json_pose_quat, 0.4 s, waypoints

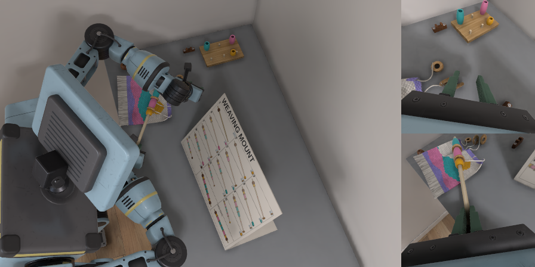R 339 223 36, 32 63 -71, 89 -45 0, 10. L 587 430 46, 42 51 -75, 76 -64 -1, 40. Base. Camera 407 -418 1440, 11 42 -90, 98 -18 3
{"right": {"position": [0.339, 0.223, 0.036], "rotation": [0.199, -0.787, -0.484, -0.326], "gripper": 0.010}, "left": {"position": [0.587, 0.430, 0.046], "rotation": [0.155, -0.849, -0.392, -0.317], "gripper": 0.040}, "base": [0.000, 0.000, 0.000]}

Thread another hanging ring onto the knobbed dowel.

{"right": {"rotation": [0.199, -0.787, -0.484, -0.327], "gripper": 0.000}, "left": {"position": [0.580, 0.405, 0.039], "rotation": [0.154, -0.850, -0.393, -0.317]}}
